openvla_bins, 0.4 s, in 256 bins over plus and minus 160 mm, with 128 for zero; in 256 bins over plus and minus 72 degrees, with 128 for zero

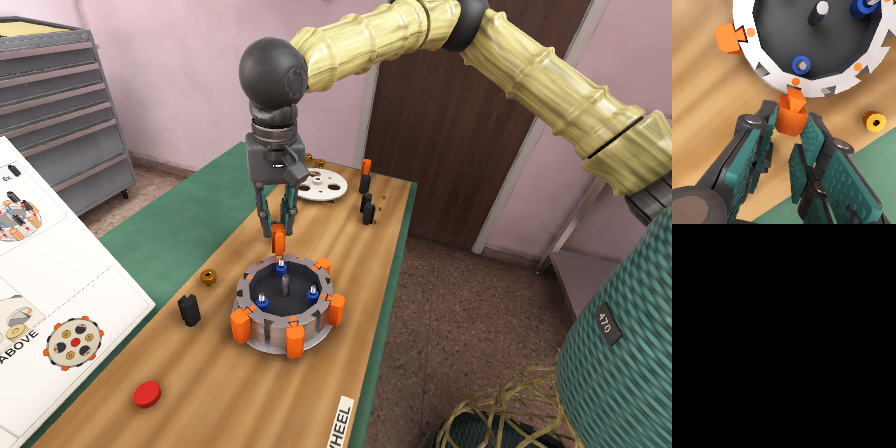R -102 -7 552, -10 79 60, -96 9 -28, 22. Camera 463, 10 -79 -60

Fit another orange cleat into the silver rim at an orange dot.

127 132 132 128 128 128 0
